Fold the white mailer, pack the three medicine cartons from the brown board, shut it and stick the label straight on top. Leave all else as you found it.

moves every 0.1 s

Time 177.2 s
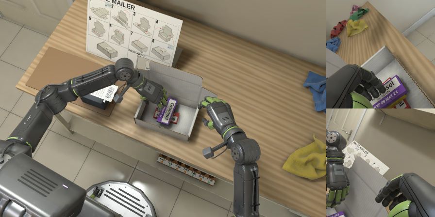C567 R535737351471587539482455587025t516529623i521568625m504571625r487569622l472571609e558745245 L490785374502600499408502539034t515478625i521428626m504429625r487428622l473426609e400754366

R480489544499516495500t501516496i500489498m500492499 L467500502500504499500t500497500i500506500m500505500r500505500l500504500
R480489544499517495500t499495502i500501501m500498501 L467500502500504499500t500501500i500502500m500501500l500504500
R479488545499517495500t500507499i500497500m500499500 L468499503499504499500t501493499i500506499m500502500l500502500
R478488545499517495500t499492502i500504501m500501500 L480499502499503500500t500499500i500501500m500501500
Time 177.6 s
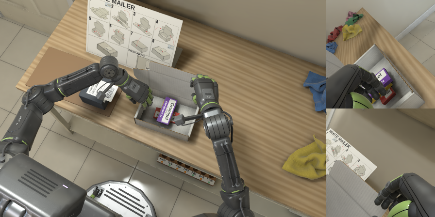C567 R528734368485590542498458591019t515532623i521565625m504567625r487568622l472570609e556742265 L478785375503600499410503544028t515475624i521433626m504431625r487432622l472430609e387757366

R478488545499517495500m500501500 L493499500t501493498i500504499m500503499
R480488544499517496500i500503501 Lt500502500i500498500m500501500
R481488541499516496500 L500499499
R487491525500510497500
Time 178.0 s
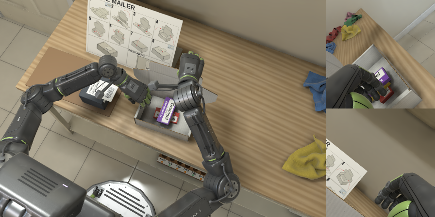C567 R519729389501591541519460589026t515527624i521567626m504567625r487568622l472570609e546737289 L476785376503600498411503545025t515473624i521433625m504433625r487432622l473430609e386756366

hold
hold
hold
hold
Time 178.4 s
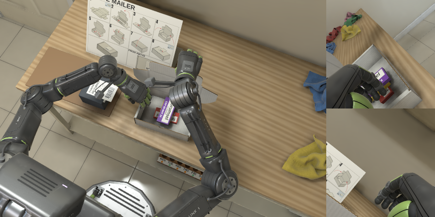C567 R519728389502591541520459589026t515527624i521567626m504567625r487568622l472570609e545736291 L476785376503600499411503545026t515474624i521433625m504433625r487432622l473430609e386756366

hold
hold
L500499500
hold
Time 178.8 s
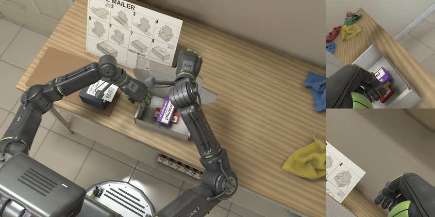C567 R519728389502591541520459589026t515527624i521567626m504567625r487568622l472570609e545736291 L476785376503600498411503545026t515474624i521433625m504433625r487432622l473430609e386756366

L500499499
hold
hold
R500511501499500500500 L500506499
R500523502498500500500 L500514499
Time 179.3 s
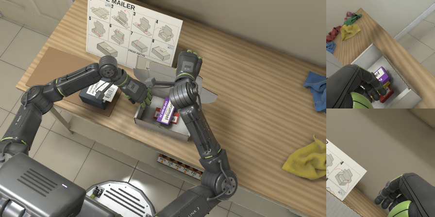C567 R519732390502592540521460589026t515527624i521567626m504567625r487568622l472570609e545737291 L476787376503600499411503545026t515474624i521433625m504433625r487432622l473430609e386757366

R500526501 L500517499
R500521499 L501516499
R499512498 L501516499
R499503498500500500500 L500515499
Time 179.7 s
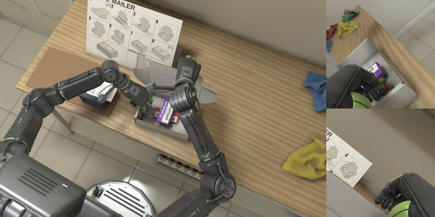C567 R519740390502592540521461590026t515527624i521567626m504567625r487568622l472570609e544742289 L477794376503600498411503545026t515474624i521433625m504433625r487432622l473430609e386760364

L499508499
L499502499
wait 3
R500498499
L500498498
hold
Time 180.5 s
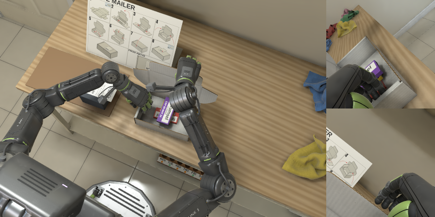C567 R519740390502592540521461590026t515527624i521567626m504567625r487568622l472570609e545742289 L477797376503600498411503545026t515474624i521433625m504433625r487432622l473430609e386761364

hold
hold
Rt500504500i500494500m500495500r500494500l500495500 Lt500496500i500504500m500505500r500506500l500505500
hold
Rt500504500i500494500m500495500r500494500l500495500 Lt500496500i500505500m500505500r500506500l500505500
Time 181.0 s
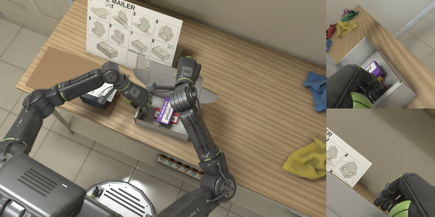C567 R519740390502592540521461590018t515530624i521562626m504563625r487562622l472565609e545742289 L477797376503600498411503545019t515471624i521436625m504437625r487437622l472434609e386761364

Rt500503500i500494499m500495500r500494500l500494500 Lt500496500i500505500m500505500r500506500l500506500
Rt500503500i500494500m500495500r500494500l500494500 Li500505500m500505500r500506500l500506500
Rt500503500i500495500m500495500r500494500l500494500 Lt500497500i500505500m500505500r500506500l500506500
Rt500504500i500495500m500495500r500494500l501494500 Lt499497500i499500500m500505500r500506500l500506500
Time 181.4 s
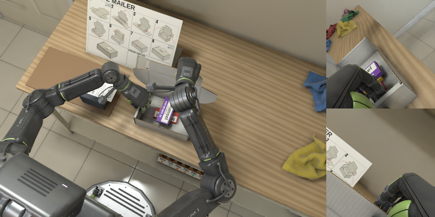C567 R520740390502592540521461590010t515533624i521556626m504558625r487556622l472559609e545742289 L477797376503600498411503545011t516467624i521440626m504442626r487444622l472441609e386761364

Rt500504500i500494500m500495500r500495500l501494500 Lt499496500i500499500m500505500r500506500l500506500
Rt500504500m500495500 Lt500496500i500498500m500501500
Rt500502500m500495500 Lt500497499i500503499m500502499r500502499
Rt501508497i499494497m500499499r500496499l500496500 Lt501488496i500508498m500504498
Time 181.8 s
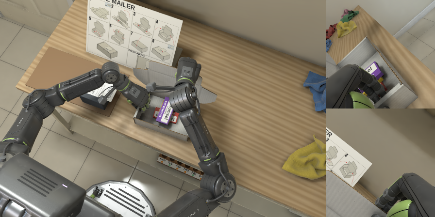C567 R520740390502592540521461590002t515535625i521553626m504551625r487551622l473553609e545742289 L477797375503600499411503545008t515465624i521441625m504444626r487447622l472446609e386761364

Rt502517494i499490496m500498498 Lt502479492i499512496m501507497r501502498
Rt502524490i499487494m500497497 Lt503478491i499511496m501507496r501505498
Rt502522491r501497499l501498499 Lt502478491i499511496m501508496l500501500
Rt502522491i499486494m501496498r501496498l501497499 Lr501504498
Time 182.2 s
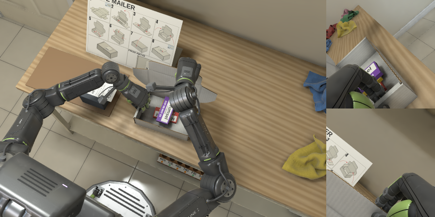C567 R519740390502592539520461590000t516538624i522551625m504551624r487549622l473551610e545742289 L477797376503600498411503545004t515463624i521443625m504445625r487447622l472447609e386761364

Ri498486494 Lr501505498
Rl500498499
Rr501497499
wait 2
L499500499
